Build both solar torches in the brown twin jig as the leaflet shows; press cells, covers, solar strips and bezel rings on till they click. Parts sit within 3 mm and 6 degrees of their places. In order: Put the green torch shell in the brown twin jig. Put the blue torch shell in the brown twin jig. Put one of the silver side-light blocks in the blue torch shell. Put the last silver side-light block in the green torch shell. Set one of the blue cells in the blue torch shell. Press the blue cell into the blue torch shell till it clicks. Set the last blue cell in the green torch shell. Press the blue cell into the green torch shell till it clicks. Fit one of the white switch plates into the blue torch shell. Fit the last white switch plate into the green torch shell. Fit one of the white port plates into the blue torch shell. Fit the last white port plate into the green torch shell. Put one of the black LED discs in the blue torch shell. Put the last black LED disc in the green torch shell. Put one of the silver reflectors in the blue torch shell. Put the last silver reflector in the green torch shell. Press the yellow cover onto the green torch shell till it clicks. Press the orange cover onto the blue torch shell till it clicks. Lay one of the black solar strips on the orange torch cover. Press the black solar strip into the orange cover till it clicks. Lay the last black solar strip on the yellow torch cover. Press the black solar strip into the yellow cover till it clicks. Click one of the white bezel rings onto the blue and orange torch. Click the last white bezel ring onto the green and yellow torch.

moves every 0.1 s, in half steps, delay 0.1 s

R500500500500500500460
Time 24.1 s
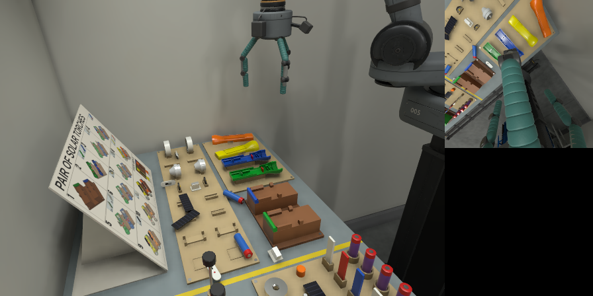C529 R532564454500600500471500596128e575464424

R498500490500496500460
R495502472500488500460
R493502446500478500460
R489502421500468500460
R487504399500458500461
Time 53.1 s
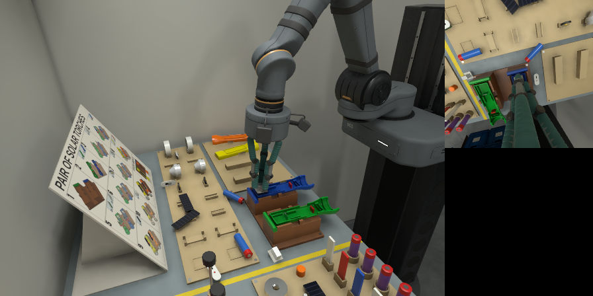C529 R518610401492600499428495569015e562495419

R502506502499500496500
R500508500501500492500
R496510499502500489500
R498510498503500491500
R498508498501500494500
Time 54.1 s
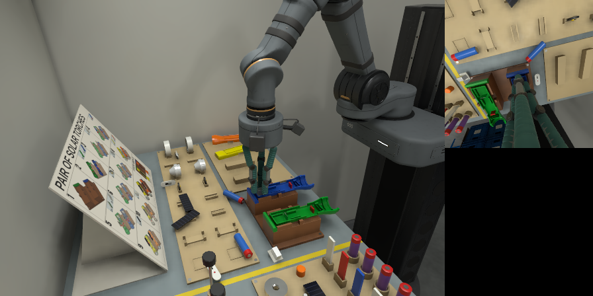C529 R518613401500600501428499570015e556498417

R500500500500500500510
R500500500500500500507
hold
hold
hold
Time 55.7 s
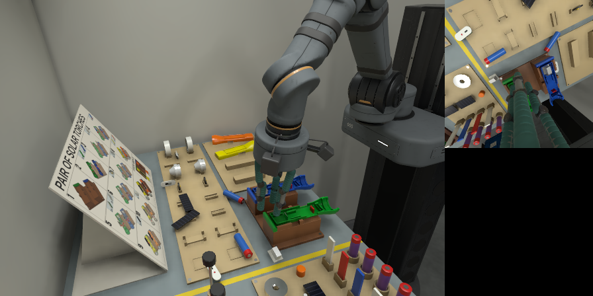C529 R521609375493598516446482582027e562503395

R510530423510518511500
R508534448505512507500
R502532475503506504500
R499526492
R498514498
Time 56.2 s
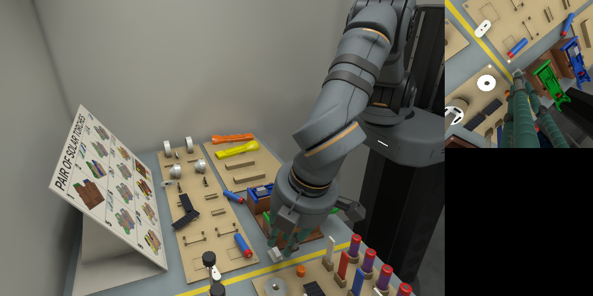C529 R523617357489595529461469587027e563517376

hold
hold
R499506504498500502500
R497512507499500504500
R495518507501502504500
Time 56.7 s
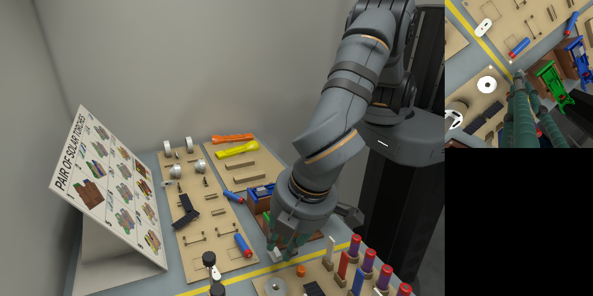C529 R523620357488595528461470587027e563518376

R493524509501502504500
R495522507
R497514505
R500506502
hold
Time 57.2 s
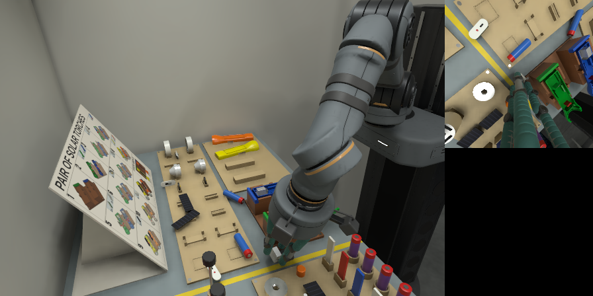C529 R522625359485595528463469587027e562519375

R500500500
R500500500500500500483
hold
hold
hold
hold
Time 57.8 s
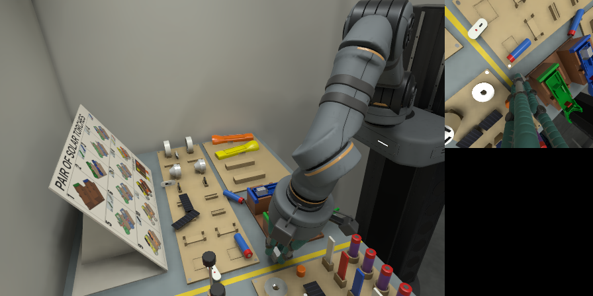C529 R522625359485595528463469587017e562519375

hold
hold
hold
R500494500
R500484500
R500466500
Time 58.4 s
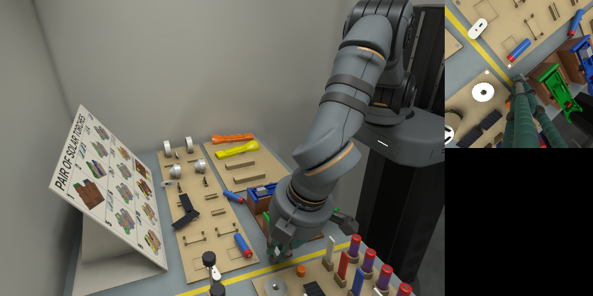C529 R522624359485595528463469587015e562519375

R500450500
R501442504498508500500
R501444508496518503500
R502458512491532506500
R503476516487544506500
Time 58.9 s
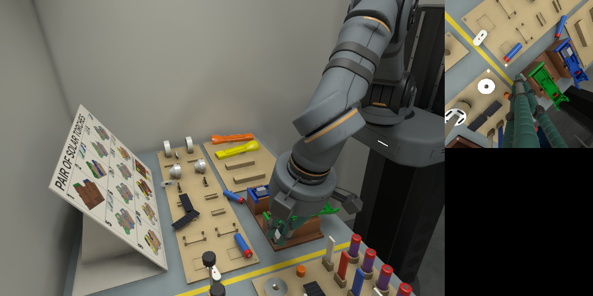C529 R522611360486595527469470590015e565512380

R505490519485554509500
R504496522483558509500e514478524
R504496522481560509500e516478526
R506496521481560509500e513478530
R504498524483560509500
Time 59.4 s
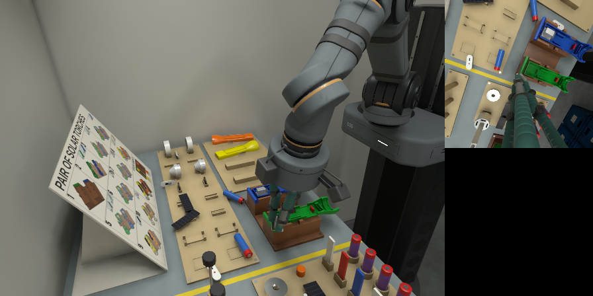C529 R523608365490598518519485597015e567506387

R504498524485562505500
R506496521484562503500
R506496521484562503500
R504498524484562501500
R504498522484560501500
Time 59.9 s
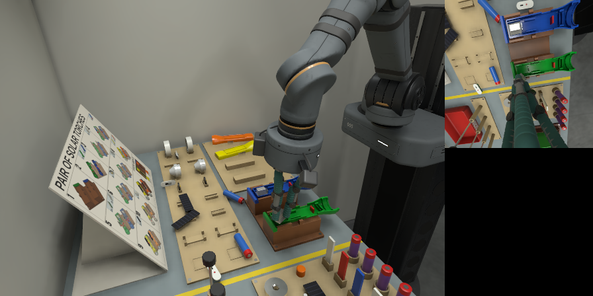C529 R525607371492599507571501571015e570501395

R503502520486552500500
R503506516490544500500
R502508510494530501500
R501508506496516501500
R500506502
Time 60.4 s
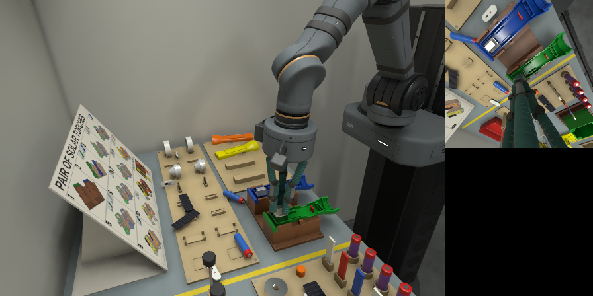C529 R525608376493600499595507532015e571499400

R500502502500502500500
hold
hold
hold
R500502498
R500504498500498500500
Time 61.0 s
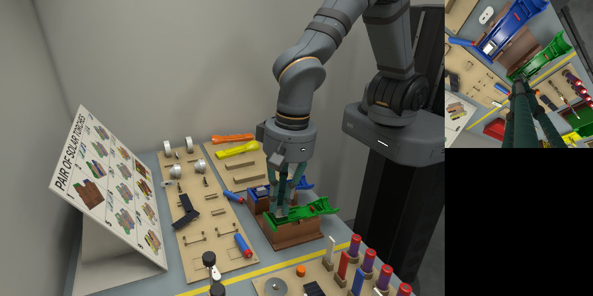C529 R526609377492600499595508529015e571499401

R500506498
R500508500
R502506502
R504504501
R502506500501500496500
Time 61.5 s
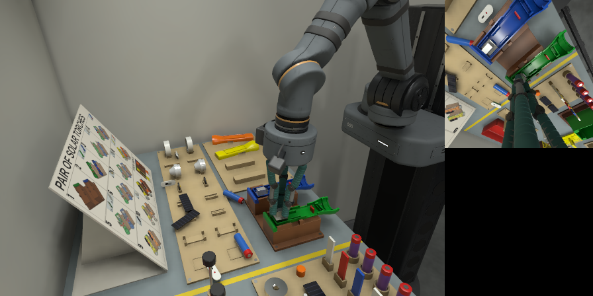C529 R526610376493600498595508530015e571499400

R498508498503500491500
R496510499503500491500
R496510501503500491500
R500508500501500494500
R498508498501500496500
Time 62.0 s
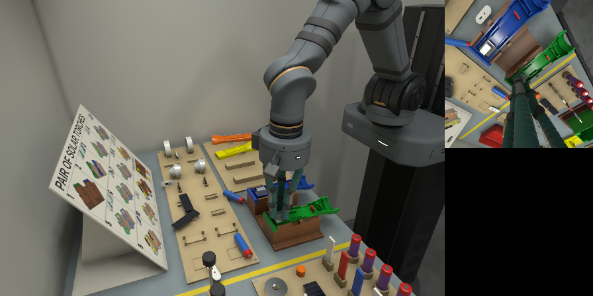C529 R525613376499600501596501529015e566502399

hold
hold
hold
hold
R500500500500500500510
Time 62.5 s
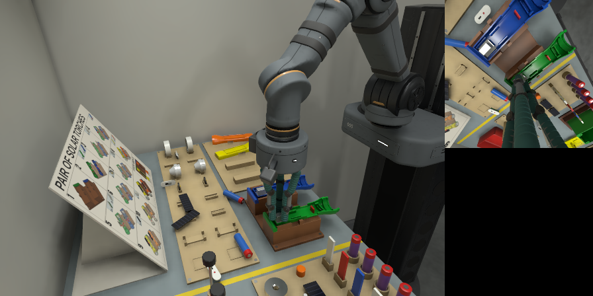C529 R525614376501600501596499529015e564503398

R500500500500500500507
hold
hold
hold
hold
R500492502
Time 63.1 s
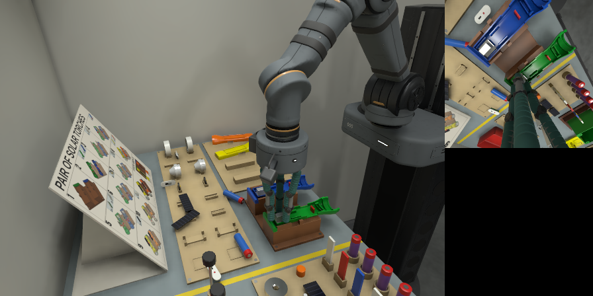C529 R525614376501600501596499529022e564503398

R497482507500496500500
R487474520500488500500
R474474541500480500518
R456484566500468500500
R445494588500458500500
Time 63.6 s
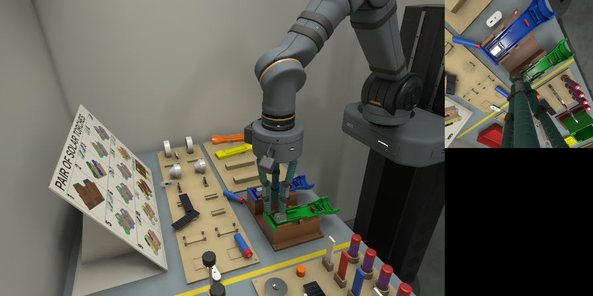C529 R522609381500600501593499538023e565501402

R437500599500454502500
R437504599502452502500
R444512588502456502500
R453522573500462502500
R470536550500474502500
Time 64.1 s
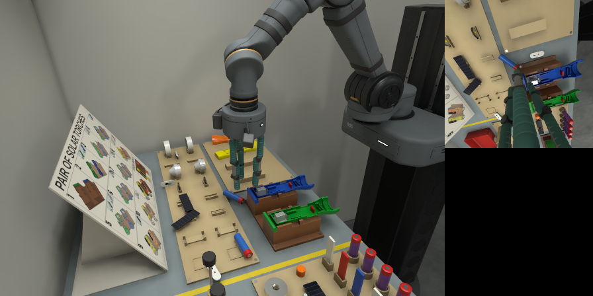C529 R507609406499600502569500572040e553501416

R484546527502488502500
R493540509502496502500
R498528500
R502514500
hold
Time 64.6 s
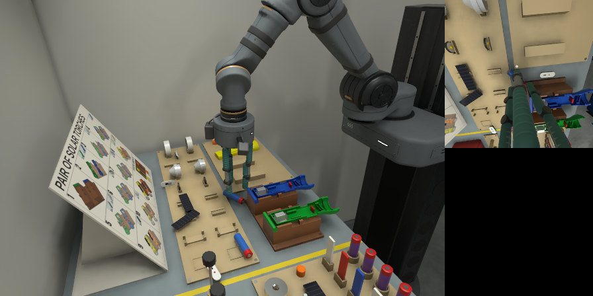C529 R502619413498600502559499580040e545505420

hold
hold
R498506498503500504500
R497514496506502509500
R499522496506502509500
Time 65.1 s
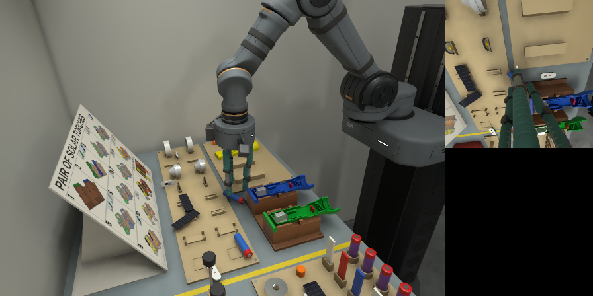C529 R502620413497600503560500580040e546505419

R500526498505502507500
R498522500
R498516502
R498508500
hold
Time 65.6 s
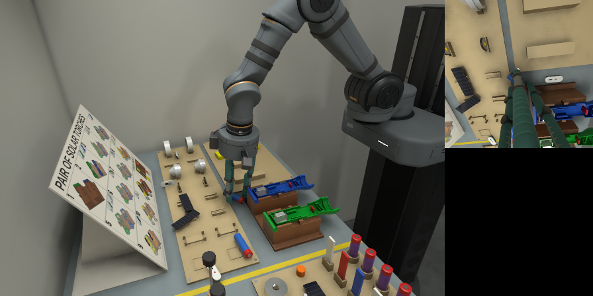C529 R502626413492599506561500579040e545507416

hold
R500500500500500500483
hold
hold
hold
